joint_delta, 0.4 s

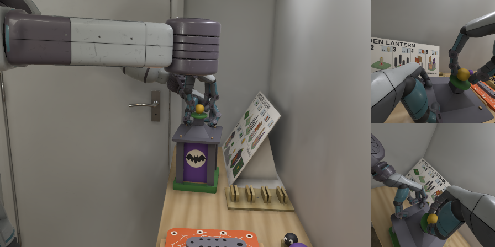R joints 96 2 -93 93 52 -81 83, 617 300 1108, -1 1 -100, 98 22 -1, 25, tips 20 34 153, 34 79 155, 9 80 155. L joints 84 73 -98 90 146 -39 -23, 640 367 1016, -20 -66 -72, -96 29 0, 30, tips 25 -23 138, 25 -92 139, 9 -54 91. Torso joints 561. Base. Camera 335 -972 1414, 17 95 -27, 98 -17 2

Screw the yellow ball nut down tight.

R488378511357540221864485t504517496i499491498m500492497 L498498499498501500499502t499501500i499497501m500500499 B500500500
